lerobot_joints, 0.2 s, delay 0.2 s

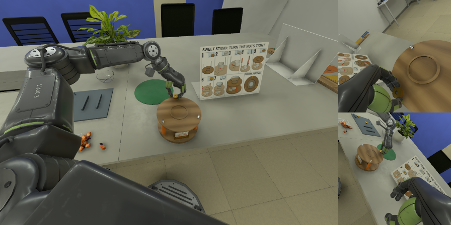R joints 130 67 -98 89 -54 89 151, 423 -319 345, -2 -2 -100, 51 86 -3, 36, tips 15 21 125, 23 72 125, 6 73 125, -10 40 66, -22 39 60. L joints 101 47 -102 92 121 -57 -42, 502 143 132, 0 0 -100, -21 98 0, 19, tips 16 -29 124, 24 -64 125, 6 -63 126, -10 -42 57, -22 -42 51. Torso joints 296. Base. Head 20 50. Camera 94 26 510, 60 22 -77, 34 -94 0
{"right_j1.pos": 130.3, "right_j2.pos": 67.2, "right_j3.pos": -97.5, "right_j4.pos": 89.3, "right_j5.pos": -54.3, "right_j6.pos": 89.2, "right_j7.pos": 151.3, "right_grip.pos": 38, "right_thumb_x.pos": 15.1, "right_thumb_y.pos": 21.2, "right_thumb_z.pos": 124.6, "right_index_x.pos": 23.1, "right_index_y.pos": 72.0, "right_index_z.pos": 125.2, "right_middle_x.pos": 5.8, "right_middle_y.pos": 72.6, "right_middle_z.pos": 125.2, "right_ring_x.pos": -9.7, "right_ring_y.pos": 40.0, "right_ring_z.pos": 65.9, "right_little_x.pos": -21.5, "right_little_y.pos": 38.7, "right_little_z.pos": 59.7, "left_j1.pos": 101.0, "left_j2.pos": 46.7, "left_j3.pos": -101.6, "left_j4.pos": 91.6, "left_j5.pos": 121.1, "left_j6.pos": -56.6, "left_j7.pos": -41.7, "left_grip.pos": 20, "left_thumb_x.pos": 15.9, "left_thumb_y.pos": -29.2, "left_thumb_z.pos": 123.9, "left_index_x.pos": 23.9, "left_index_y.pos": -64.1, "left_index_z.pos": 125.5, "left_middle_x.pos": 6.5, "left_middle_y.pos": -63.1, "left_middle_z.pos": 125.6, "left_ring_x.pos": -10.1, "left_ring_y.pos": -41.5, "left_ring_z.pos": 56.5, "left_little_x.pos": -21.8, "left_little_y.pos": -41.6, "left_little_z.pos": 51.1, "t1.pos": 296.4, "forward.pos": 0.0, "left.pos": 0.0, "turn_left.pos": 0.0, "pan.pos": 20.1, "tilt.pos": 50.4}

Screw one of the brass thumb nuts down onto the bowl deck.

{"right_j1.pos": 130.4, "right_j2.pos": 67.0, "right_j3.pos": -97.4, "right_j4.pos": 89.1, "right_j5.pos": -54.2, "right_j6.pos": 89.4, "right_j7.pos": 151.3, "right_grip.pos": 38, "right_thumb_x.pos": 15.3, "right_thumb_y.pos": 21.4, "right_thumb_z.pos": 124.8, "right_index_x.pos": 23.2, "right_index_y.pos": 71.9, "right_index_z.pos": 125.2, "right_middle_x.pos": 5.8, "right_middle_y.pos": 72.7, "right_middle_z.pos": 125.2, "right_ring_x.pos": -9.7, "right_ring_y.pos": 40.0, "right_ring_z.pos": 65.0, "right_little_x.pos": -21.3, "right_little_y.pos": 38.6, "right_little_z.pos": 59.7, "left_j1.pos": 94.4, "left_j2.pos": 31.7, "left_j3.pos": -93.7, "left_j4.pos": 65.6, "left_j5.pos": 131.6, "left_j6.pos": -90.8, "left_j7.pos": -90.5, "left_grip.pos": 5, "left_thumb_x.pos": 16.4, "left_thumb_y.pos": -40.8, "left_thumb_z.pos": 120.1, "left_index_x.pos": 22.6, "left_index_y.pos": -56.4, "left_index_z.pos": 123.3, "left_middle_x.pos": 6.3, "left_middle_y.pos": -56.5, "left_middle_z.pos": 123.1, "left_ring_x.pos": -10.1, "left_ring_y.pos": -43.5, "left_ring_z.pos": 55.5, "left_little_x.pos": -21.5, "left_little_y.pos": -41.8, "left_little_z.pos": 50.5, "t1.pos": 295.0, "forward.pos": 0.0, "left.pos": 0.1, "turn_left.pos": 0.0, "pan.pos": 20.1, "tilt.pos": 50.3}
